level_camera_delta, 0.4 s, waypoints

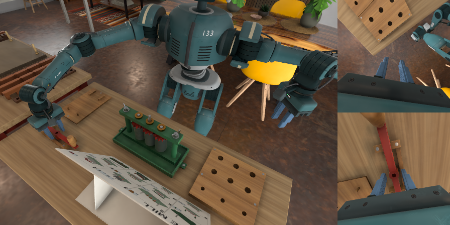R -448 638 481, -1 100 -1, -52 -1 -85, 41. L 394 445 415, -1 100 -1, -16 1 99, 30. Base. Camera 1475, 3 72 70, 100 -5 0

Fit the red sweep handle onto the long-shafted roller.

R500507500 L500500500 B500500500
